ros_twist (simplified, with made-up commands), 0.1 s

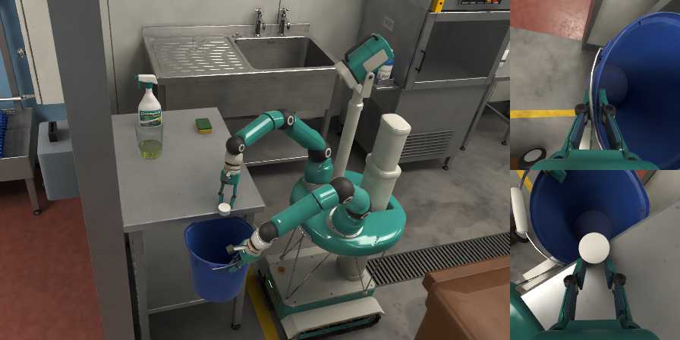R 590 73 903, 18 31 -93, 87 -49 0, 32. L 624 314 799, 44 -20 -88, 4 -97 24, 7. Camera 1022 1399 2126, -30 -74 -60, -95 31 9

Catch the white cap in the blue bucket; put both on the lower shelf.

right_twist: {linear: {x: 0.011, y: 0.108, z: 0.044}, angular: {x: 0.00, y: 0.00, z: 0.00}}
right_gripper: {position: 0.032}
left_twist: {linear: {x: 0.000, y: 0.000, z: 0.000}, angular: {x: 0.00, y: 0.00, z: 0.00}}
left_gripper: {position: 0.005}
